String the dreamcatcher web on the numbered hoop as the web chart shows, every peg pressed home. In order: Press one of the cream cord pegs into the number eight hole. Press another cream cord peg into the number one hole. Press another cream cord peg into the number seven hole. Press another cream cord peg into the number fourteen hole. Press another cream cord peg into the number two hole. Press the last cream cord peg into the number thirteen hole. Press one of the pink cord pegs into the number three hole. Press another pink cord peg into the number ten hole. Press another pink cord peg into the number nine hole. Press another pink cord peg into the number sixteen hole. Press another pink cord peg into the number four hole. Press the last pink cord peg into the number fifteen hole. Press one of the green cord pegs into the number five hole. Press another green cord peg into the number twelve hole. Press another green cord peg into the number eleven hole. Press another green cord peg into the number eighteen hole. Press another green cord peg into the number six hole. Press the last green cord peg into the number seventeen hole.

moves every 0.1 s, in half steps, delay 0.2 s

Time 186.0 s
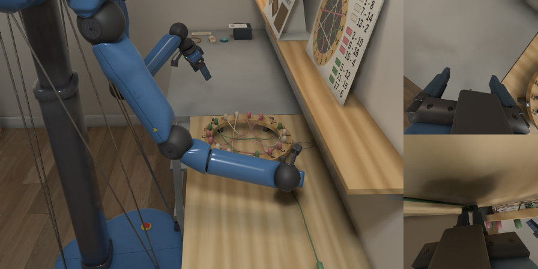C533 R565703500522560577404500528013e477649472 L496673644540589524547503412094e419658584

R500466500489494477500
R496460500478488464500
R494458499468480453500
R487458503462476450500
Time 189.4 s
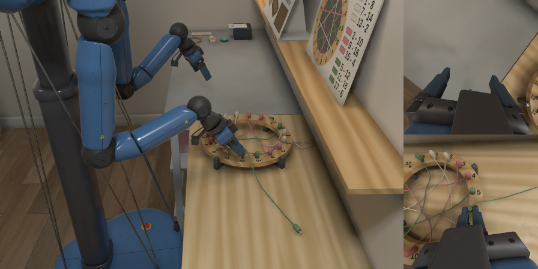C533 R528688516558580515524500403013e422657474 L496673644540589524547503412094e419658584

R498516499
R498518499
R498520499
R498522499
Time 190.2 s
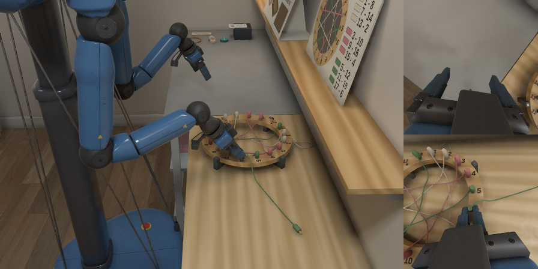C533 R528691516560579515524500403013e421657474 L496673644540588524547503412094e419658584

hold
hold
hold
hold
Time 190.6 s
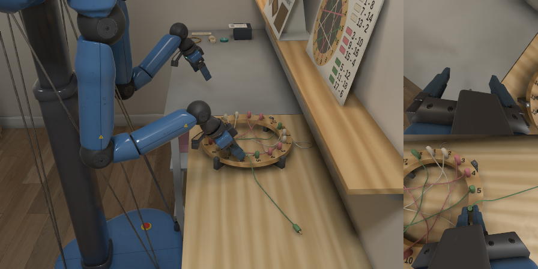C533 R528691516559579515524500403013e421657474 L496673644540589524547503412094e419658584

hold
R500500500500500500500
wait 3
R500500500500500500510
hold
hold
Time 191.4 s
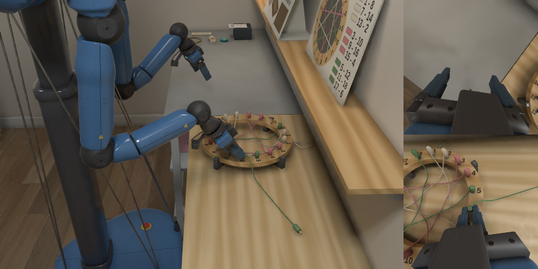C533 R528691516559579515524500403013e421657474 L496673644540589524547503412094e419658584

hold
R495494497499500502505
R483478494
R479466480491492504500
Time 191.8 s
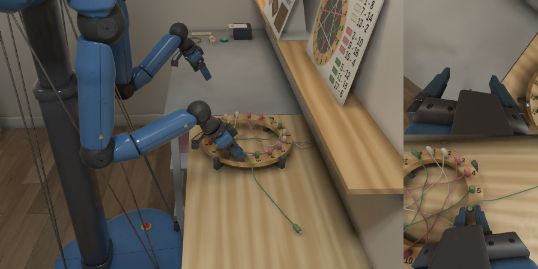C533 R528691516559579515524500403028e421657474 L496673644540589524547503412094e419658584

R489464454473478513500
R509470433458466521500
R531486424452460525500
R544498421450458524500
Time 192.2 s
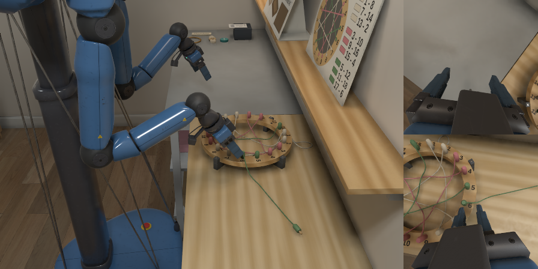C533 R524685510554583511532492405028e421657475 L496673644540588524547503412094e419658584

R547502419450458524500
R546500416447458525500
R547500414447458525500
R547498414448458523500
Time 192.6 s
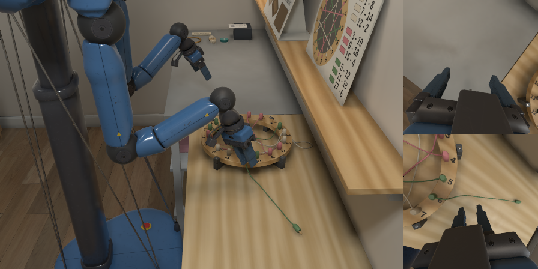C533 R533684491535593490566469431028e438658481 L496673644540589524547503412094e419658584

R549498415448460523500
R549498415447460525500
R551498416447458525500
R551502416450458524500
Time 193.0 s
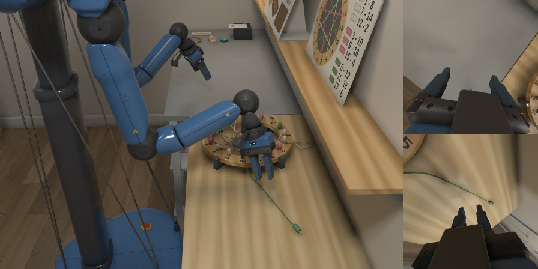C533 R543684473524590464588464469028e453657483 L496673644540589524547503412094e419658584

R553506417450458524500
R552512419448456523500
R551522425448456523500
R542532438454462521500
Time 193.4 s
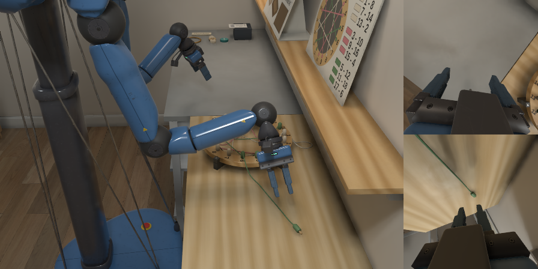C533 R554685454523577440597479510028e462655483 L496673644540589524547503412094e419658584

R525534463469474513500
R511528487481484506500
R502516496
R500504500
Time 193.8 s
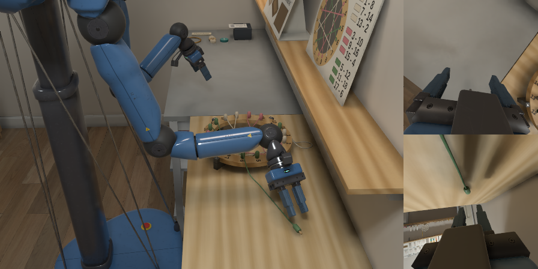C533 R561692443529562427593499536028e464654482 L496673644540589524547503412094e419658584

hold
hold
hold
R499520502
R497540501
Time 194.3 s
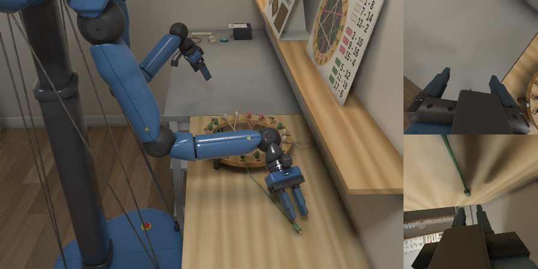C533 R561693443530560426593500538028e464654482 L496673644540589524547503412094e419658584

R497542501
R499532502500498500500
R499522502
R500512500500500500472
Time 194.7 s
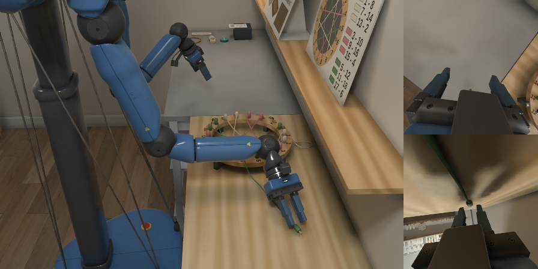C533 R561701444530560426593500538028e464654482 L496673644540589524547503412094e419658584

R500504500
hold
hold
hold
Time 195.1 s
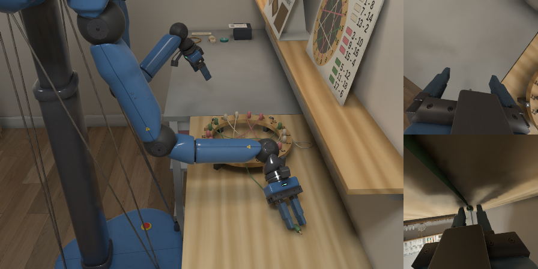C533 R561703444530560426593500538028e465654483 L496673644540589524547503412094e419658584

hold
R498496499501500498500
R496478504504500491500
R493456510508502479500
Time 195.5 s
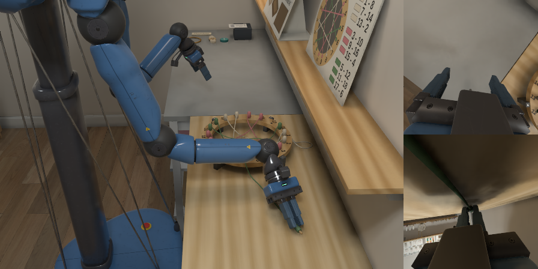C533 R561703444530560426592500538013e465654483 L496673644540589524547503412094e419658584

R489430517518506464500
R486410520527510451500
R484400519532512445500
R485396517536510446500
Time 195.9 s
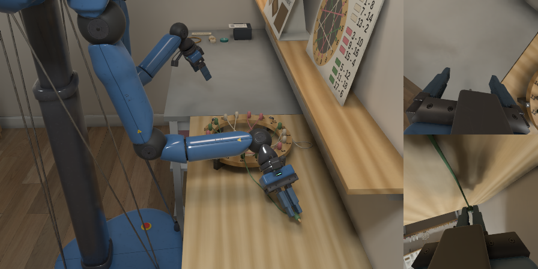C533 R559691447541560431591477534013e457656482 L496673644540589524547503412094e419658584

R487394518538510447500
R486390520538510447500
R484390523539508448500
R482390527541504449500
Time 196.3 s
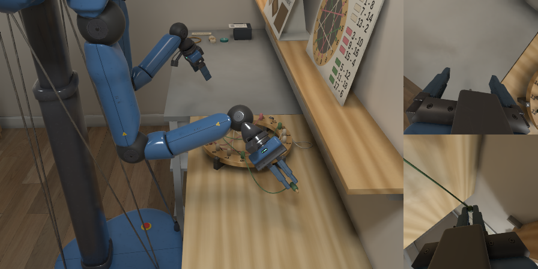C533 R556668451560556443575435515013e445658481 L496673644540589524547503412094e419658584

R479394534539500448500
R473400545539498448500
R468412555539492448500
R463424564539488448500
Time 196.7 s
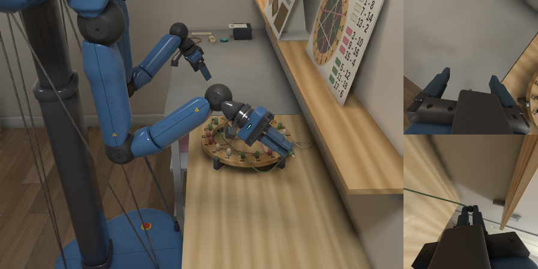C533 R551645458579543456544411490013e437658481 L496673644540589524547503412094e419658584

R462434571538484447500
R462440572535480448500
R460448576534476450500
R460456581536472451500
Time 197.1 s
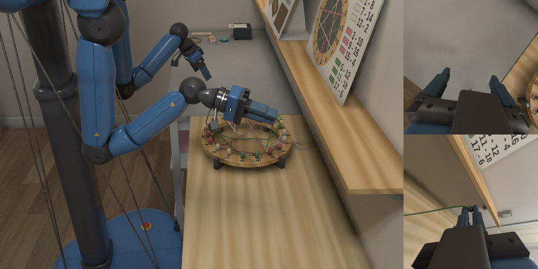C533 R544628472595519474509407466013e421657479 L496673644540589524547503412094e419658584

R460462589536464455500
R460468598534458463500
R465476610532450476500
R472486614530448488500
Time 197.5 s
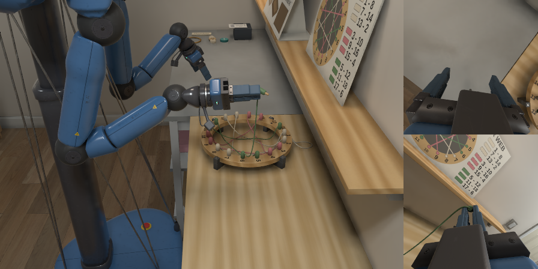C533 R536619488599492494489418444013e405652472 L496673644540589524547503412094e419658584

R487496594524458501500
R499504573513468509500
R503506562509472513500
R504506560508474515500
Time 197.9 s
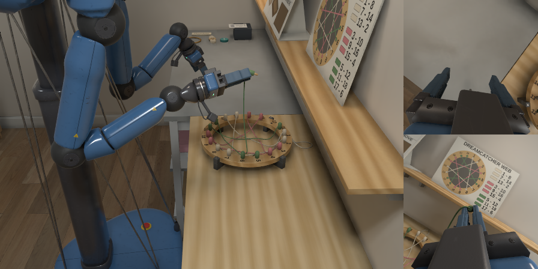C533 R531615511595480525506435425013e404651468 L496673644540589524547503412094e419658584

R511510572507474526500
R523518592508468542500
R535528600509468554500
R545542594508474560500
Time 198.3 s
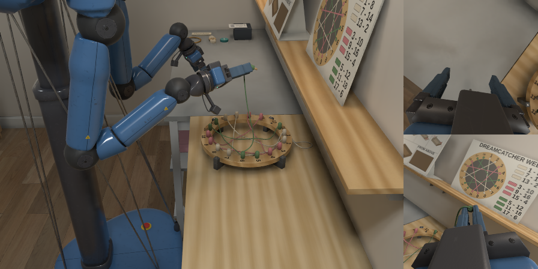C533 R533617526590492543531443424013e412654470 L496673644540588525547503412094e419658584

R547560584505480563500
R545578576502484559500
R543594566495490551500
R540604558486492542500
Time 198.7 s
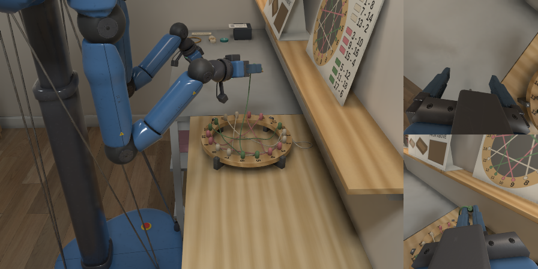C533 R541625544579522558561466429013e436658481 L496673644540589524547503412094e419658584

R538610553483492534500
R538612550482494531500
R536612549483496530500
R535614546481496529500
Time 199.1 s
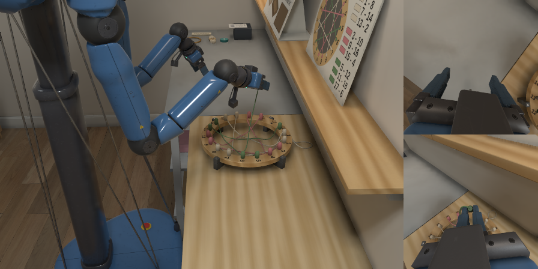C533 R552651559561553560575486436013e452657489 L496673644540588525547503412094e419658584

R530612542481496529500
R526606538481496529500
R518584527486498524500
R510556512490500515500
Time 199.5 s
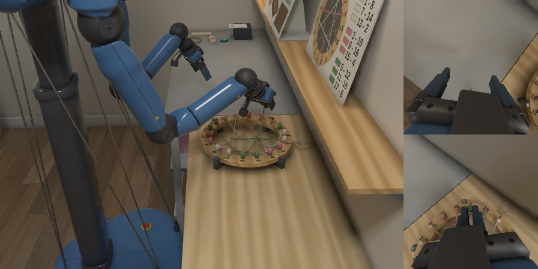C533 R558672568547570554579494440013e464652497 L496673644540589524547503412094e419658584

R504530504494500508500
R502514501
hold
hold
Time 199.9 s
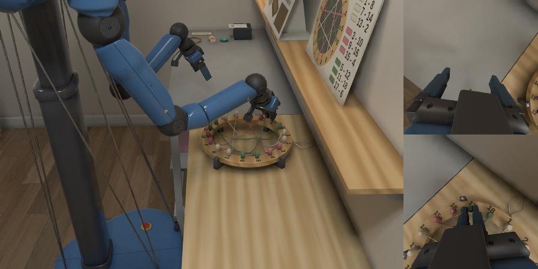C533 R561686572536580549581500441013e472649502 L496673644540589524547503412094e419658584

hold
R500500500
hold
hold
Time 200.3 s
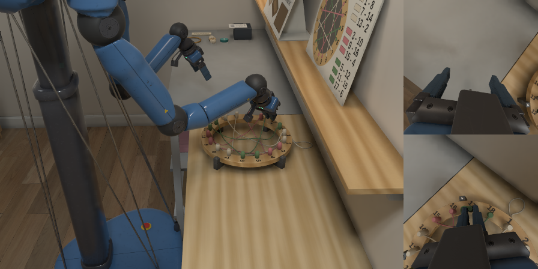C533 R561687572536580549581500441013e472648502 L496673644540589524547503412094e419658584

hold
hold
hold
hold
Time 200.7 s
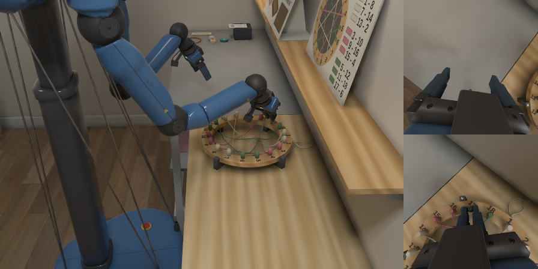C533 R561687572536580549581500441013e472648502 L496673644540589524547503412094e419658584

R498504499
R497508501
R497510501
R500510500
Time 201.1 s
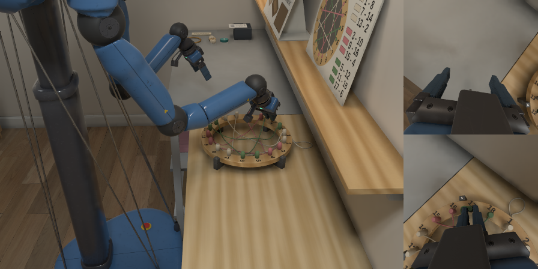C533 R561687572536580549581500441013e472648502 L496673644540589524547503412094e419658584

R500510500
R501512498
R499516497
R499520497
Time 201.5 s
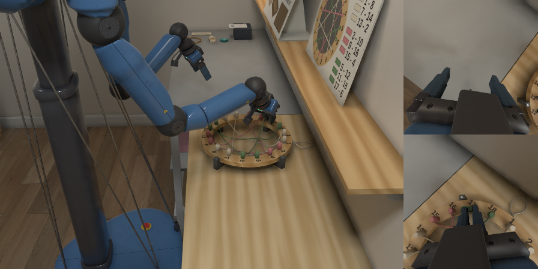C533 R561689572536579549581500441013e472649502 L496673644540588524547503412094e419658584

R498522499
R498524499
hold
hold
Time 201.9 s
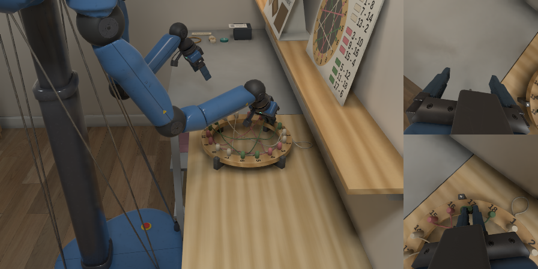C533 R561691572537579549580500441013e471649502 L496673644540588524547503412094e419658584

R499510497
R499504497
hold
hold
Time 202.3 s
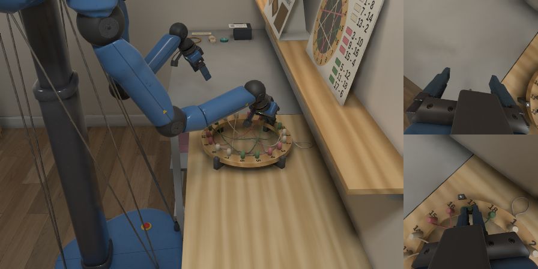C533 R561691572537579549581500441013e471649502 L496673644540588524547503412094e419658584

hold
hold
hold
R500500500500500500500
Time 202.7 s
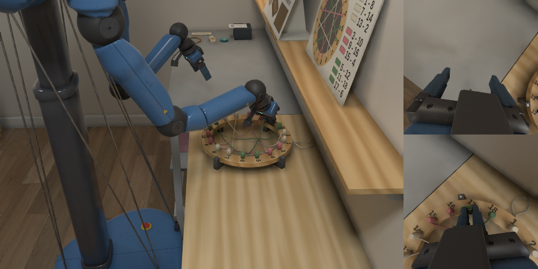C533 R561691572536579549581500441013e471649502 L496673644540589524547503412094e419658584

hold
hold
hold
R500500500500500500510
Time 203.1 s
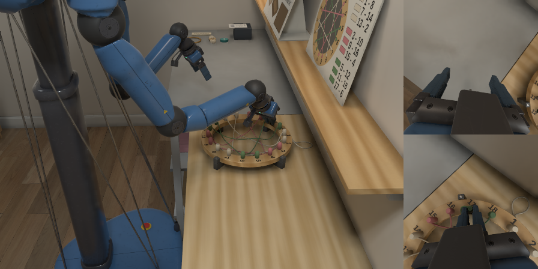C533 R561691572536579549581500441013e471649502 L496673644540589524547503412094e419658584

hold
hold
hold
hold
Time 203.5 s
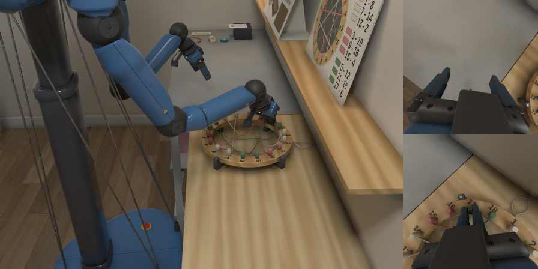C533 R561691572536579549581500441013e471649502 L496673644540589524547503412094e419658584

hold
R501498498
R494484490502500496500
R487468478504502491500
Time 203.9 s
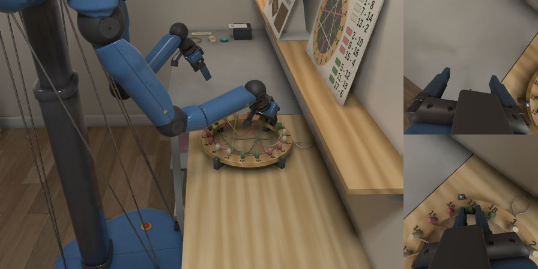C533 R561691572536579549581500441023e471649502 L496673644540589524547503412094e419658584

R489460445505500489500
R497454411502498492477
R509456388500500496500
R520464380499502497500
